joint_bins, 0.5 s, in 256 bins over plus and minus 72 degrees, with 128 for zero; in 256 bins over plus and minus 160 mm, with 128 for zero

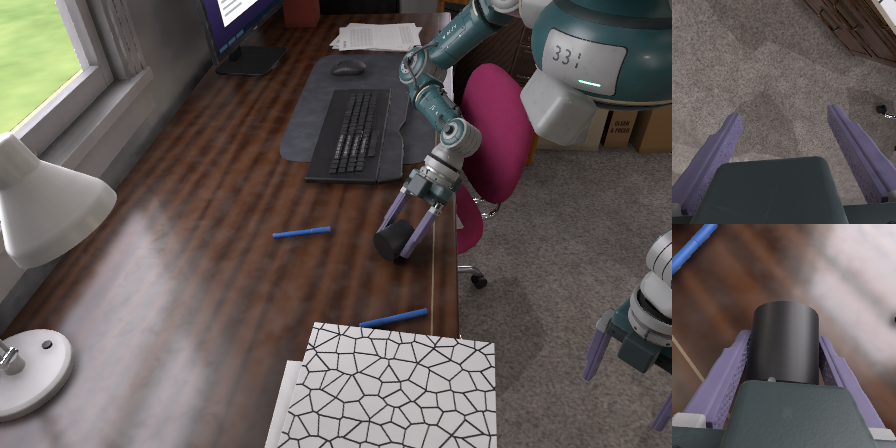R joints 22 44 -68 119 -5 -74 76, 355 -164 805, 68 -5 -73, -3 -100 4, 59. L joints 63 48 -62 75 71 -92 23, 397 295 878, 0 0 -100, 0 -100 0, 80. Torso joints 559. Camera 872 387 1486, -44 -63 -64, -78 62 -7

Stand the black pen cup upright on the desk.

148 126 126 129 162 111 90 156 128 128 128 128 128 128 128 255 128
